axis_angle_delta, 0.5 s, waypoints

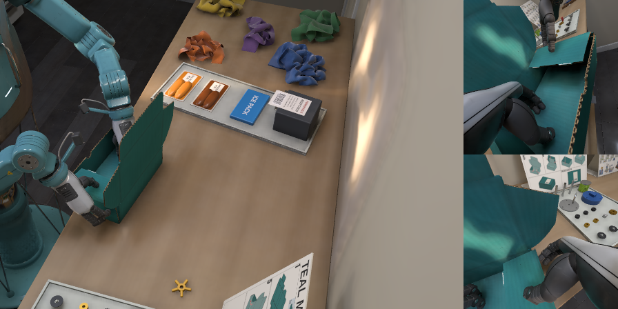R 484 -117 933, 10 64 -76, 64 -63 -44, 59, tips 15 11 124, 21 84 125, 4 85 125. L 465 46 880, -10 -3 -99, -78 62 5, 40, tips 15 -20 124, 21 -75 126, 4 -75 125. Base. Camera 960 -745 1883, -17 67 -72, 95 31 7

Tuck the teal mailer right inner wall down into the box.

right position: -0.8 0.6 -2.0; rotation: -0.54 -0.72 -0.44 19.7; gripper: 5.0; thumb: 0.0 0.6 0.0; index: 0.0 -0.4 0.0; middle: 0.0 -0.2 0.0
left position: -0.1 0.1 -0.7; rotation: 0.28 0.95 0.11 1.1; gripper: 4.7; thumb: 0.0 0.0 0.0; index: 0.0 0.0 0.0; middle: 0.0 -1.3 0.3
base: 0.0 0.0 0.0
